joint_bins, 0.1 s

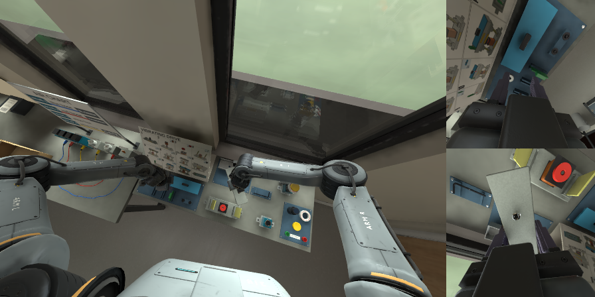R joints 62 17 -108 94 -65 -28 -41, 329 -48 143, 0 1 -100, -45 89 0, 58. L joints 61 58 -117 106 -43 -27 49, 291 323 112, -1 1 -100, -99 -16 1, 46. Torso joints 666. Base. Head 8 69. Camera 215 8 967, 36 5 -93, 14 -99 0

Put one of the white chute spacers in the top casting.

123 130 135 131 121 122 167 130 124 127 128 114 136 136 119 124 128 128 128 128 128 128
